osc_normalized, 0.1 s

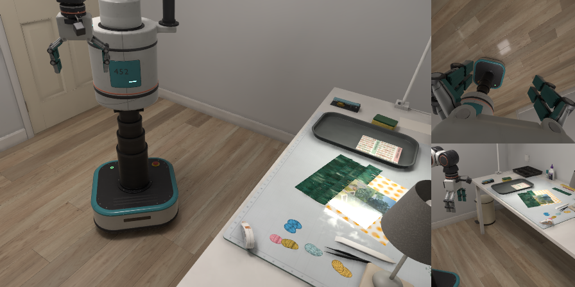R 481 -113 316, 0 0 -100, 0 -100 0, 120. Camera 1458 27 702, -79 24 -56, 23 97 8

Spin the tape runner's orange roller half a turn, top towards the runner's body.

[0.000, 0.001, 0.000, 0.001, 0.000, 0.001, -1.00]
